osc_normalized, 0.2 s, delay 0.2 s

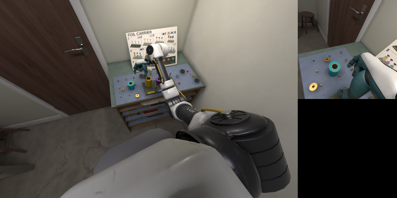R 552 -196 146, -16 28 -95, 87 50 0, 45, tips 15 6 124, 15 87 126, 6 44 74, -10 41 66, -21 39 59. Base. Camera 59 -33 672, 47 -22 -86, -42 -91 0

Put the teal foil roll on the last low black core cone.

[0.051, 0.139, -0.123, 0.020, 0.014, 0.000, 0.06, 0.000, 0.000, 0.000, 0.000, 0.000, 0.000, 0.000, 0.000, 0.000, 0.000, 0.000, 0.000, 0.000, 0.000, 0.000, 0.000, 0.000, 0.000]
